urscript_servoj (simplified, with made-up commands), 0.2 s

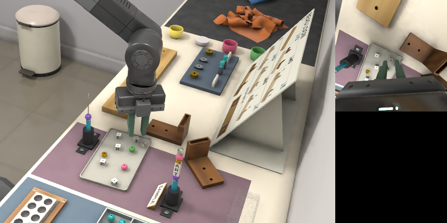R joints -10 51 74 0 55 -110, 633 36 863, 0 0 -100, 87 50 0, 20. Torso joints 442. Camera 849 -772 1571, -14 78 -61, 96 26 11
servoj([-0.1761, 0.8849, 1.2943, -0.0001, 0.9593, -1.9153])
rq_move(208)
set_torso([0.442])

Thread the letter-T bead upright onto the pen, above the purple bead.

servoj([-0.1755, 0.8972, 1.2970, -0.0001, 0.9448, -1.9155])
